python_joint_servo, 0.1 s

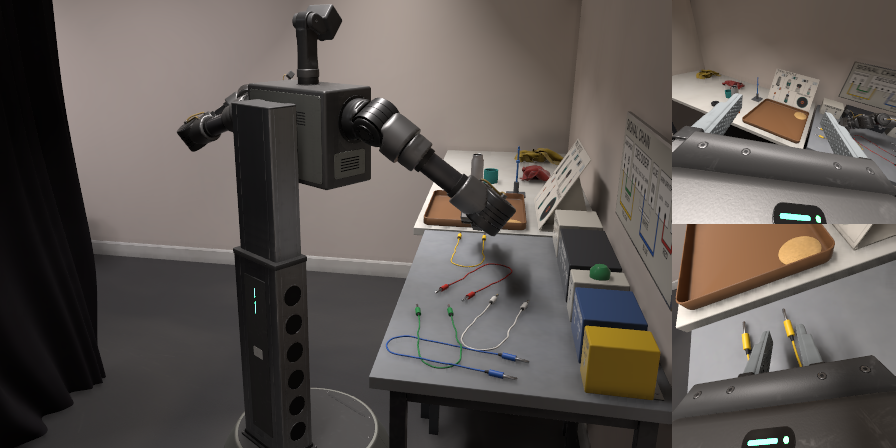R joints 30 48 -52 105 -23 -33 -114, 587 -243 879, 70 36 -62, 46 -89 0, 34. L joints -30 65 58 144 -36 2 -88, 420 355 1272, 81 -59 -7, -59 -81 -7, 110. Torso joints 805. Base. Camera -1159 -1474 1551, 63 71 -30, 75 -67 -2
right.servo_j([0.530, 0.839, -0.915, 1.827, -0.395, -0.570, -1.996])
right.gripper.move(0.034)
left.servo_j([-0.526, 1.138, 1.018, 2.511, -0.631, 0.041, -1.528])
left.gripper.move(0.110)
torso.move(0.805)
base.move(0.000, 0.000, 0.000)

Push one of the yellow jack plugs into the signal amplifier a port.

right.servo_j([0.565, 0.790, -0.939, 1.675, -0.407, -0.423, -2.088])
left.servo_j([-0.527, 1.136, 1.020, 2.511, -0.631, 0.042, -1.528])
